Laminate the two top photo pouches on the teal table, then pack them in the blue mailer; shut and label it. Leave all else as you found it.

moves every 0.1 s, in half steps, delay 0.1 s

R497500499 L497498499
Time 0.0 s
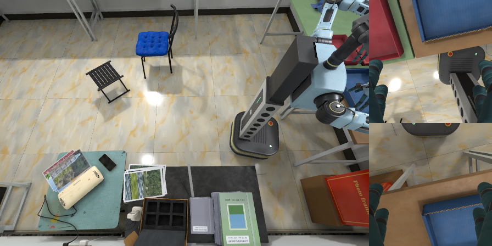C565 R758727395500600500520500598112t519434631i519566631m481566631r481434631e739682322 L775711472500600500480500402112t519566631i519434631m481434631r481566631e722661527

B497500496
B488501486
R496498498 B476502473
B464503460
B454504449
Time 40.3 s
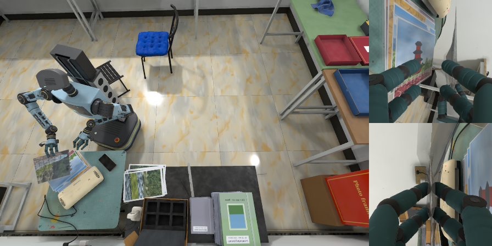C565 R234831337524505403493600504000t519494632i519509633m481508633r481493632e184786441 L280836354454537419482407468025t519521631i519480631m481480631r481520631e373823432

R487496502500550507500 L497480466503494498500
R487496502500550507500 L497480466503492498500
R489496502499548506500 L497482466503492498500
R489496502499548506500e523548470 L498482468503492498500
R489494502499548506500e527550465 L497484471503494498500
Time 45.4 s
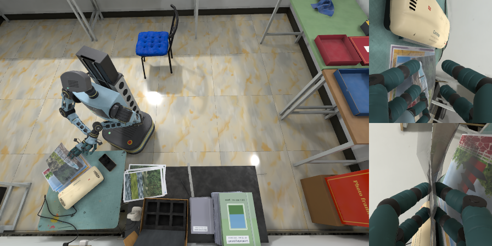C565 R264846338436503423480596521000t518494632i519509633m481508633r481493632e247818430 L307827341460545420480411460025t519521631i519480631m481480631r481520631e396828413

hold
hold
hold
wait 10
Le506508477
Le512512456
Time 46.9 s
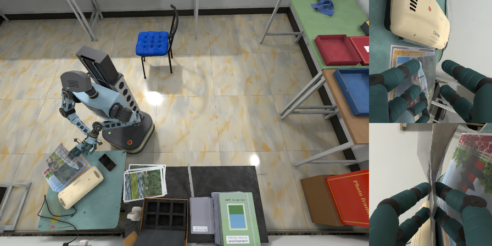C565 R264846338436504423480596521000t518494632i519509633m481508633r481493632e247818430 L307827341460545420480411459025t519521631i519480631m481480631r481520631e396828412

Le512514446
R503498498 L500498500
R507498496 L500496500502500499500
R509498492 L502494499
R512498489 L504492499504500499500
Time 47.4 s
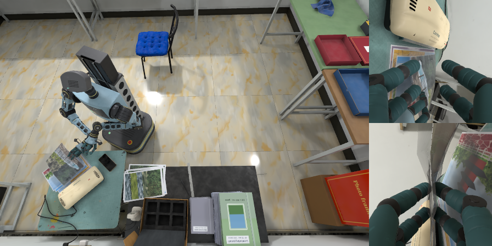C565 R265846338436504423480596521000t518494632i519509633m481508633r481493632e248818429 L307826341461546420479411459025t519521631i519480631m481480631r481520631e397830405

R513500487 L504490499
R514502486 L503488498503500498500
R514504486 L503488498503500498500e494502487
R516508487 L503488498e495504477
R514510488 L502488499503500498500e497506473
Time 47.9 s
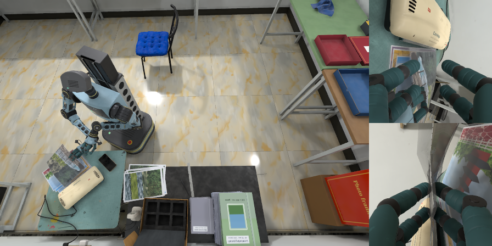C565 R268847335436504423480596521000t518494632i519509633m481508633r481493632e251819427 L308824341461548422479412457025t519521631i519480631m481480631r481520631e396830404

R514512488 L502490499e496504476
R512514489 L502492499e496504483
R514514488 L502494499502500499500
R515512490501502502500
R518508491500504500500
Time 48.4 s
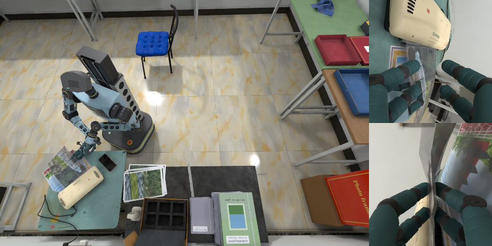C565 R270849332436503423480596521000t518494632i519509633m481508633r481493632e254821424 L308823341462550422478413455025t519521631i519480631m481480631r481520631e395830401

R519508492500506500500
R521506491502506499500
R522504493502508499500
R522504493
R523504492500506500500
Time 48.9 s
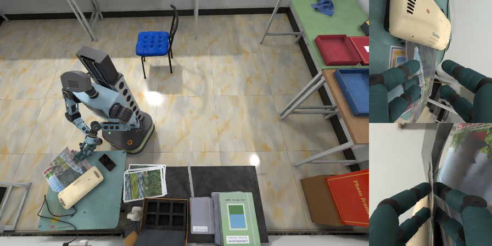C565 R274851330432504426481596522000t518494632i519509633m481508633r481493632e260823421 L308823341462550422478413455025t519521631i519480631m481480631r481520631e395831401

R522504493501508502500
R522502493
R522502493500506500500
R517502493500506500500
R511502495
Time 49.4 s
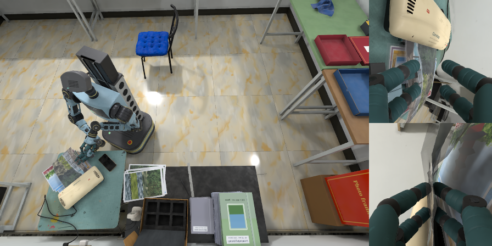C565 R278852329429504430482596523000t518494632i519509633m481508633r481493632e266824418 L308823341462550422478413455025t519521631i519480631m481480631r481520631e395831401

hold
hold
hold
hold
hold
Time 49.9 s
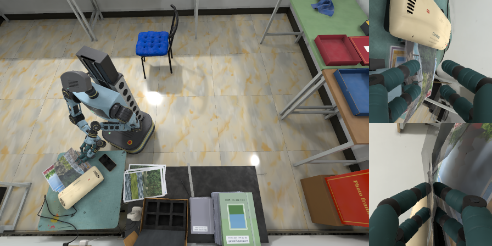C565 R279852328428504430482596524000t518494632i519509633m481508633r481493632e267824417 L308823341462550422478413455025t519521631i519480631m481480631r481520631e395831401

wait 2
L499498503
hold
R503498501 L500500500
L501500494500502500500
R505500497 L504500488500504500500
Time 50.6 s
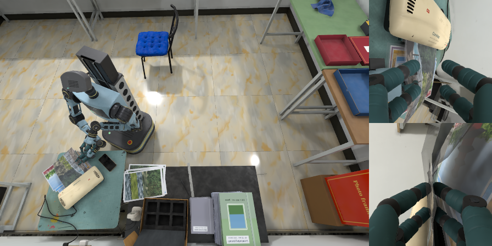C565 R279852328428504430482596524000t518494632i519509633m481508633r481493632e267824417 L308823341462550422478413455025t519521631i519480631m481480631r481520631e395831400

R507500493 L506500477498506501500
R511500491499500498500 L508500466499508503500
R512500489 L510500457498510501500
R511500488501500497500 L511500455498510501500
R511500488 L511500455498510501500
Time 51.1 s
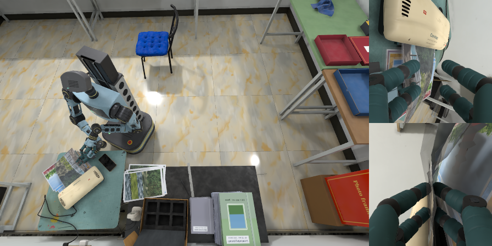C565 R281852327428504430483596523000t518494632i519509633m481508633r481493632e270824415 L309823334457549424476413457025t519521631i519480631m481480631r481520631e398831396

R511500488 L511500455498510501500
R512500489 L510500453498510501500
R511500491499500498500 L511500452498510501500
R511500491 L511500452498512501500
R509500492501500497500 L510500453498512501500
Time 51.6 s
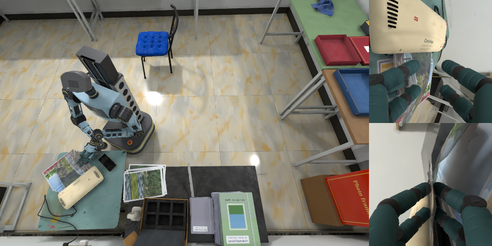C565 R283853324428505431484596523000t518494632i519509633m481508633r481493632e272824413 L311824325452549427473413459025t519521631i519480631m481480631r481520631e402831388

R506500494 L511500455498510501500
R504500495 L511500455498510501500e527490451
L510500453498510501500e533486442
R503500498 L510500453498510501500
R503500498 L511500455500510500500
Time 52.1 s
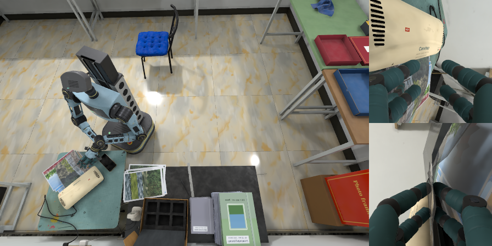C565 R284853323428506431485596524000t518494632i519509633m481508633r481493632e273824413 L313824315446547431471412463025t519521631i519480631m481480631r481520631e408829378

R503500498 L510500457500510500500
R503498498 L508500468500508500500e522486464
R503498498 L504500478498506501500e519486471
R503498498
R503500498 L501498494
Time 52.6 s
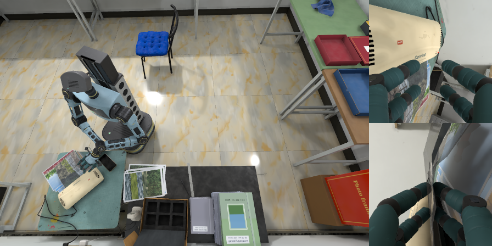C565 R285853322428506431485596524000t518494632i519509633m481508633r481493632e274824412 L314824307442547434469412465025t519521631i519480631m481480631r481520631e412826371

R503500498499502498500
hold
R503498498
R503498498502500499500
R503498498
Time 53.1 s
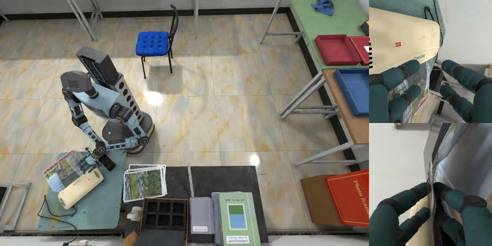C565 R285853322428506431486596524000t518494632i519509633m481508633r481493632e275824411 L314824307441547434469412465025t519521631i519480631m481480631r481520631e412826371

R503498498
R503500498
R503500498
R503500498
hold
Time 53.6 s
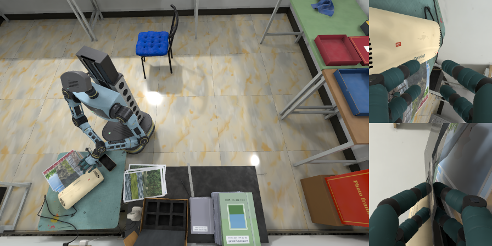C565 R286853321428507431486596524000t518494632i519509633m481508633r481493632e276824411 L314824307441547434469412465025t519521631i519480631m481480631r481520631e412826371

R503498498499500498500
R503498498
R503498498
R503500498
R505500497
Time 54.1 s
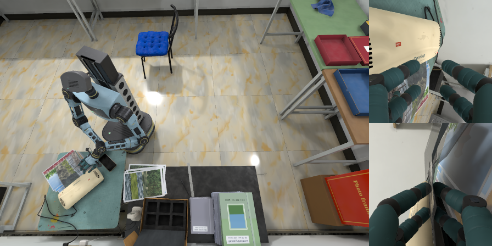C565 R286853320428507431487596524000t518494632i519509633m481508633r481493632e277824410 L314824307441547434469412465025t519521631i519480631m481480631r481520631e412826371

R505500497502500499500
R505498497
R505498497
hold
R505500497
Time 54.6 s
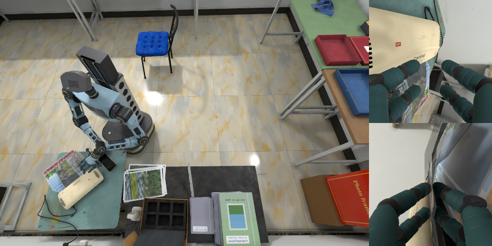C565 R287853320427508432487596525000t518494632i519509633m481508633r481493632e278823410 L314824307441547434469412465025t519521631i519480631m481480631r481520631e412826371

hold
R505500497
hold
R505498497
R505498497
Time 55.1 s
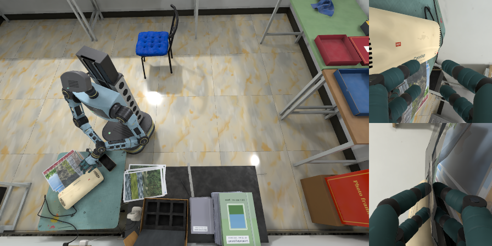C565 R288853319427508432487596525000t518494632i519509633m481508633r481493632e278823409 L314824307441547434469412465025t519521631i519480631m481480631r481520631e412826371

R504498495501500497500
R504498495
R505500497
hold
R503500498 L501500502
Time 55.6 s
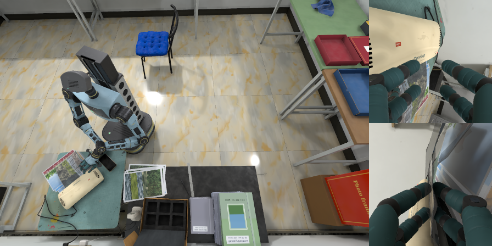C565 R288853319427509432488596525000t518494632i519509633m481508633r481493632e279823409 L314824307441547434469412465025t519521631i519480631m481480631r481520631e412826371

hold
hold
hold
hold
Rt500527483i500460472m500461471
Rt500522487i500466477m500468478r500531479
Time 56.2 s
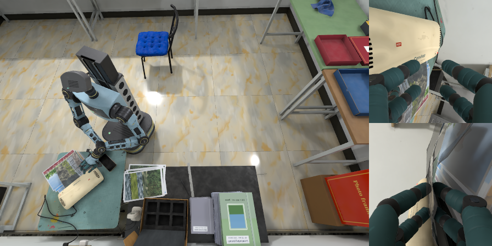C565 R289853318427509432488596525000t518494632i519509633m481508633r481493632e280823409 L314824307441547434469412465025t519521631i519480631m481480631r481520631e412826371

R500498500t500506495i500486491m500487491r500511492
Rt500491498i500505497m500506497r500493498
Rt500488499i500510498m500510498r500488499
Rt500487500i500512499m500511499r500487500
Rt500494501i500507501m500507501r500492501
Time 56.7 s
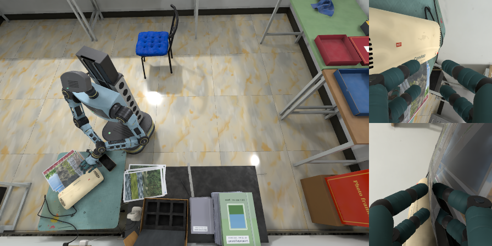C565 R289853318427509432488596525013t518485631i519514631m481514630r481486631e279823408 L314824307441547434469412465025t519521631i519480631m481480631r481520631e412826371

Rt500499500m500505500r500498500
Rm500505501
Rt500501500i500499500
R500502500m500505501
hold
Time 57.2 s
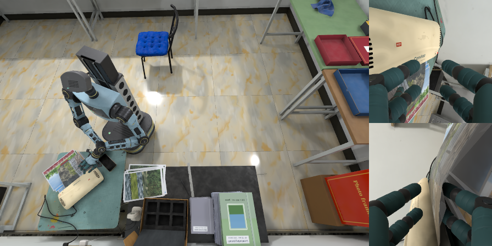C565 R289853318427509432489596525021t518482631i519519631m481517631r481482631e279823408 L314824307441547434469412465025t519521631i519480631m481480631r481520631e412826371

R502502499499500498500m500505501
R502504499501500494500
R500504500502502489500
R497506499505502482500
R497506499506504477500
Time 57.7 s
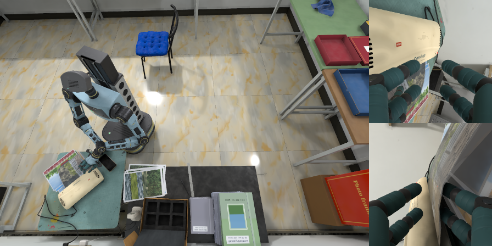C565 R289853318428513432493596526021t518482631i519519631m481518631r481482631e279823409 L314824307441547434469412465025t519521631i519480631m481480631r481520631e412826371

R497508499507504474500
R497508499508504473500
R497508499507504471500e489500502
R497506499507504471500m500502500
R497506499506504472500
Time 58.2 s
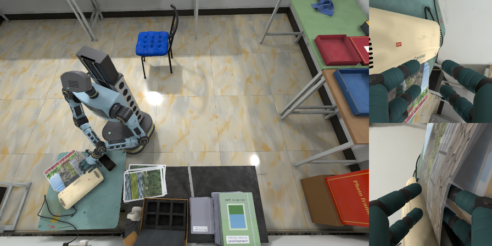C565 R288855317430531435512594532021t518482631i519519631m481520632r481482631e277824410 L314824307441547434469412465025t519521631i519480631m481480631r481520631e412826371

R497504499507504474500
R496504501506504479500m500498499
R497502499504502485500
R497502499503502491500m500497500
Rm500498500
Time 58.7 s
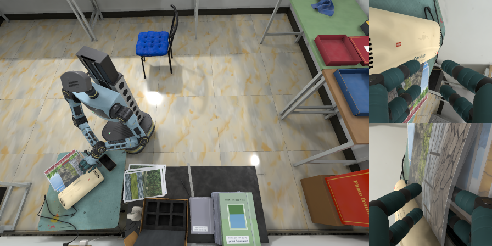C565 R288857317434544439527590535021t518482631i519519631m481520631r481482631e277824410 L314824307441547434469412465025t519521631i519480631m481480631r481520631e412826371

hold
hold
hold
hold
hold
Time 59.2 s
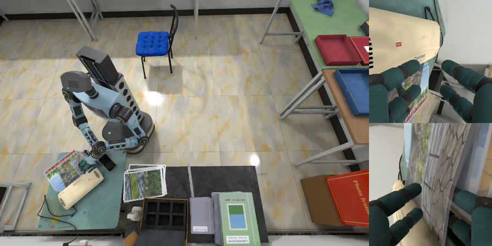C565 R288857317435545439529589535021t518482631i519519631m481518631r481482631e277824410 L314824307441547434469412465025t519521631i519480631m481480631r481520631e412826371

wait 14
R501498502
R503498505
R507498507
R512498514
R517498518
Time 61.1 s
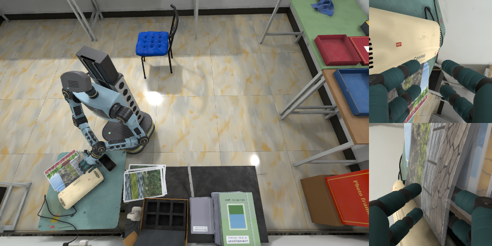C565 R288857318435545439529589535021t518482631i519519631m481518631r481482631e277824411 L314824307441547434469412465025t519521631i519480631m481480631r481520631e412826371

R522500522
R525500524
R524498525
R520494527497498499500
R515484533496492501500
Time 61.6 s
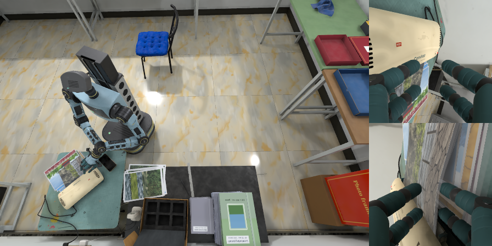C565 R293857322435545439529589535021t518482631i519519631m481518631r481482631e278825413 L314824307441547434469412465025t519521631i519480631m481480631r481520631e412826371

R508472541493486500500
R498458547489480502500
R487446552485474503500
R477448556483470504500
R469452554482466502500
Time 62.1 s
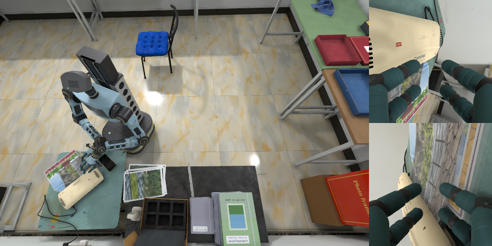C565 R293849331443541428524591533020t518482631i519518631m481518631r481482631e266826423 L314824307441547434469412465025t519521631i519480631m481480631r481520631e412826371

R460462553481462501500
R453470553482458498500
R450476552482456498500
R449478553482456498500
R449478553480456499500
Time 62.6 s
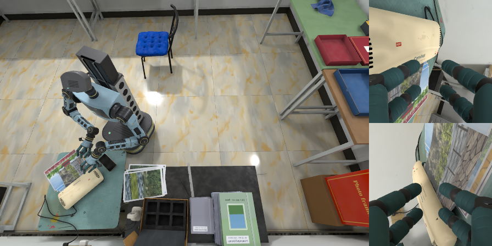C565 R285842341467531411516595527020t518482631i519518631m481518631r481482631e243815440 L314824307441547434469412465025t519521631i519480631m481480631r481520631e412826371

R449480550482454498500
R453484548483454497500
R455488544487454494500
R462498537493454490500
R468506531499454488500
